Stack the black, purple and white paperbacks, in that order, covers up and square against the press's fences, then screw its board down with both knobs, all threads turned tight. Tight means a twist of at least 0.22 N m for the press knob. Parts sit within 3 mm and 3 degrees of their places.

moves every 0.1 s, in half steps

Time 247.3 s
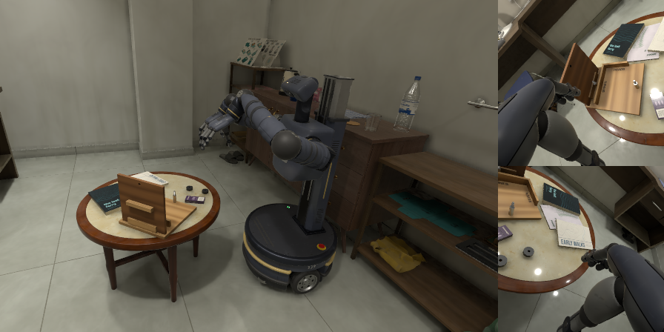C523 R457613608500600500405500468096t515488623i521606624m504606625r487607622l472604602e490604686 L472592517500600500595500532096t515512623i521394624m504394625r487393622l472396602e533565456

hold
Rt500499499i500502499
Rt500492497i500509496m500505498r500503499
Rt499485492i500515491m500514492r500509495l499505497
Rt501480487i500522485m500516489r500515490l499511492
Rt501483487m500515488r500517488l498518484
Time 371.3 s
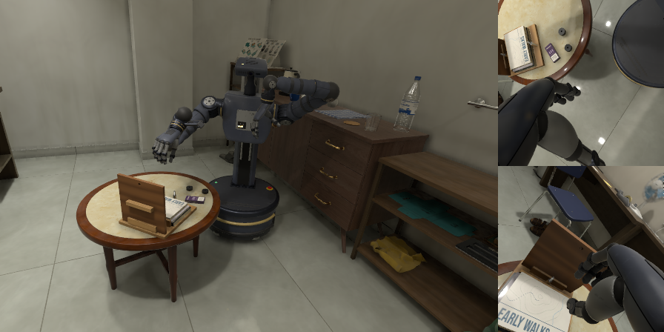C523 R419612520491598480465478409031t515524625i521570625m504570625r487570622l472573609e400624602 L528588573553585500585447502096t515512623i521394624m504394625r487393622l472396602e599539591

R444418537517492494500
R444418537517492494500e463430493
R444418537517492494500e446414507
R444422535517492494500e442404518
R452430532515492494500e450410523
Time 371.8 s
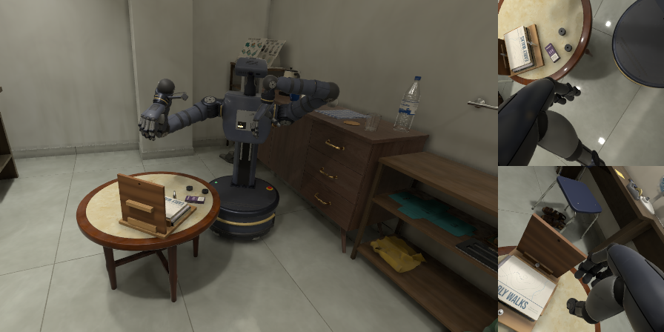C523 R404590531498600496472496404031t515524625i521570625m504570625r487570622l472573609e388603602 L528588573553585500585447502096t515512623i521394624m504394625r487393622l472396602e599539591

R472458520509496495500e474450516
R491486507e493484505
hold
hold
hold
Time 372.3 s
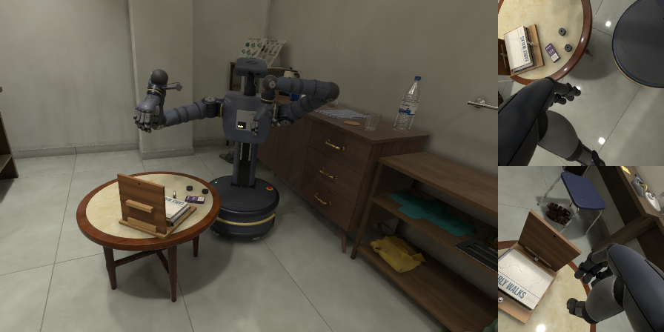C523 R401585534500600500473500404031t515524625i521570625m504570625r487570622l472573609e384597604 L528588573553585500585447502096t515512623i521394624m504394625r487393622l472396602e599539591

B500500506
B500500516
B500500529
R504498498 B500500541
L502500502 B500500552
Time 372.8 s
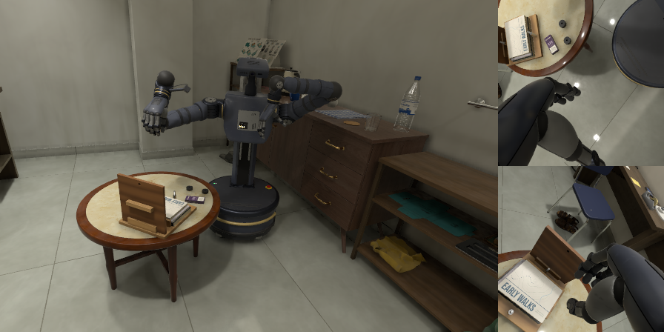C523 R415585524500600500483500401031t515524625i521570625m504570625r487570622l472573609e390597595 L537588576553585505584447510096t515512623i521394624m504394625r487393622l472396602e605539599

B500500560
R502500500500498500500 B500500566
R502500500 L502500500 B500500571
R502500500 B500500575
B500500577
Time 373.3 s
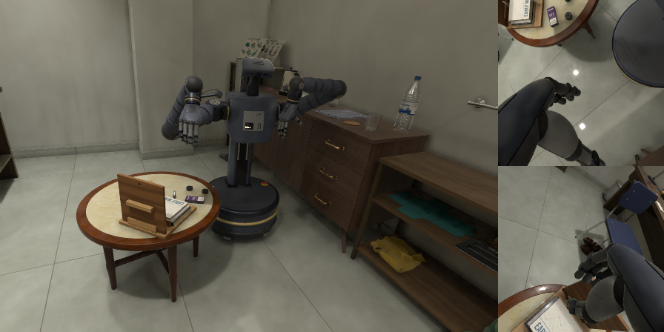C523 R457585505500600501510501401031t515524625i521570625m504570625r487570622l472573609e413597568 L561588588549585519579447532096t515512623i521394624m504394625r487393622l472396602e620539627

B500500577
L500498502 B500500574
B500500570
B500500564
B500500556
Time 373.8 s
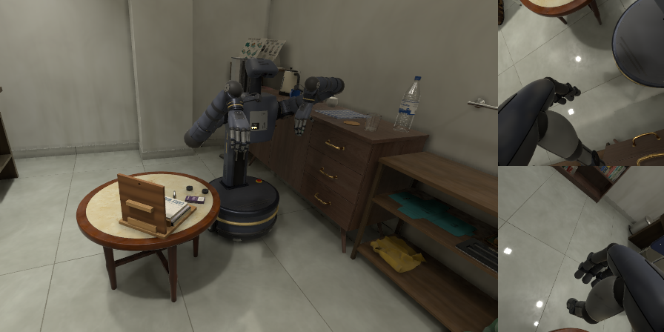C523 R502585498500600500536501407031t515524625i521570625m504570625r487570622l472573609e444597547 L581588606543585531568447551096t515512623i521394624m504394625r487393622l472396602e627539660

B500500546
R498500500 L498500498 B500500535
R496500501 B500500524
B500500512
R496500499 L498500498 B502500503
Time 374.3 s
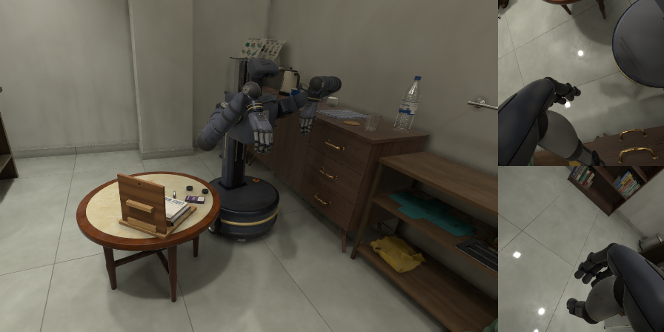C523 R518585499500600500545500411031t515524625i521570625m504570625r487570622l472573609e459597540 L586588613539585535562447558096t515512623i521394624m504394625r487393622l472396602e627539674

B505500497
R500500498500502500500 B509500493
B513500490
B518500488
R500502500 B523500485
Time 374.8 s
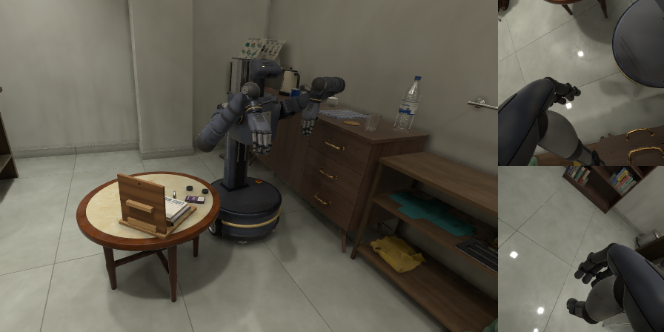C523 R517584493500600500541500409031t515524625i521570625m504570625r487570622l472573609e459597537 L589588605540585534564447556096t515512623i521394624m504394625r487393622l472396602e631539666

B527499482
B531499479
B535499478
R500500500 B540499476
B544499473
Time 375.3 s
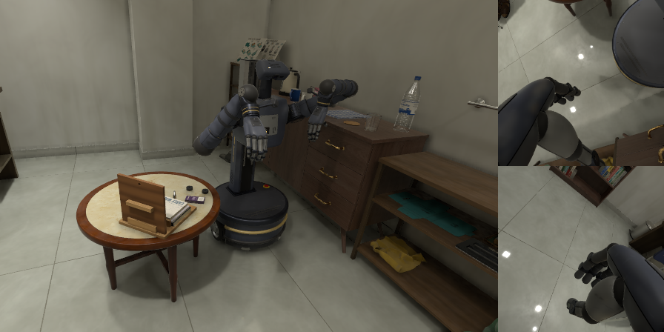C523 R512584477500600500533500406031t515524625i521570625m504570625r487570622l472573609e458597527 L594588583543585530569447550096t515512623i521394624m504394625r487393622l472396602e640539641

L500500498 B547499471
B550498468
R498500500 B553498465
B557498464
B560498463
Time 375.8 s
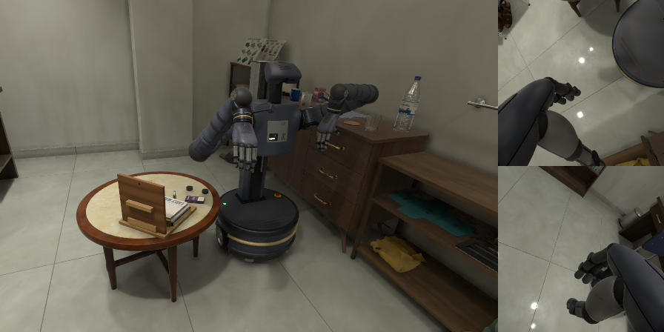C523 R503584454500600500521500402031t515524625i521570625m504570625r487570622l472573609e456597511 L598588548547585524575447541096t515512623i521394624m504394625r487393622l472396602e651539601

B562498460
B564497458
B567497456
B569497457
B571497456
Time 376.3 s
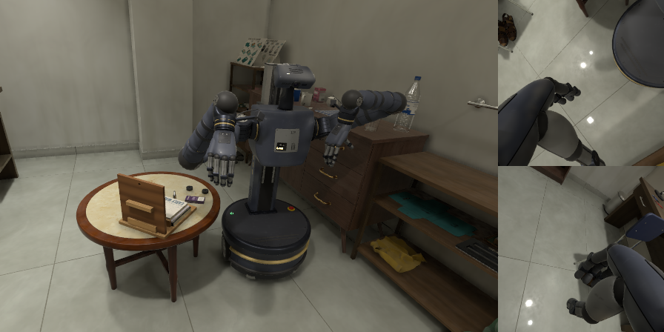C523 R488585426500600500504500400031t515524625i521570625m504570625r487570622l472573609e451597490 L596588503550585516580447528096t515512623i521394624m504394625r487393622l472396602e658539548

B572497454
B573497454
B574497453
B575496452
B575496451
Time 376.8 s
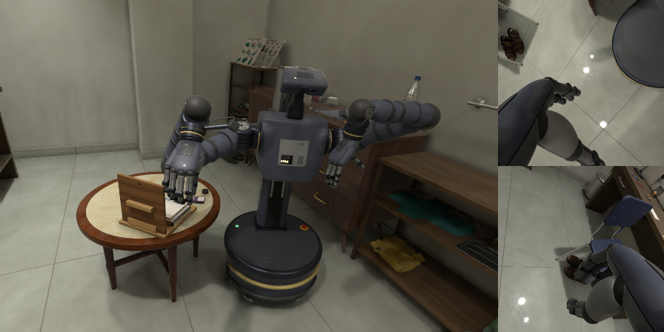C523 R465585400500600500486500401031t515524625i521570625m504570625r487570622l472573609e441597469 L586588455552585507584447513096t515512623i521394624m504394625r487393622l472396602e655539488

B574496453
B574496454
B574496454
B574497455
B572497455
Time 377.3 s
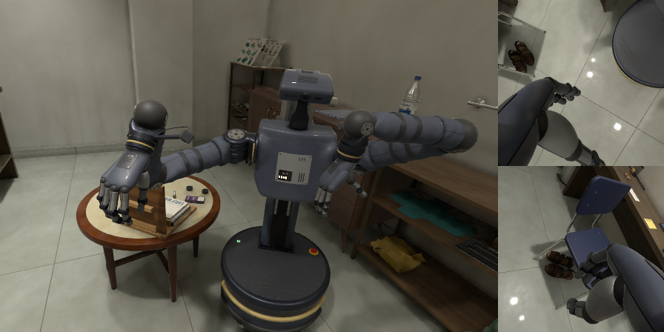C523 R439585376500600500469500405031t515524625i521570625m504570625r487570622l472573609e428597450 L568588410553585498585447497096t515512623i521394624m504394625r487393622l472396602e642539430

B571497454
B569497455
B567497457
B565497458
B563497461
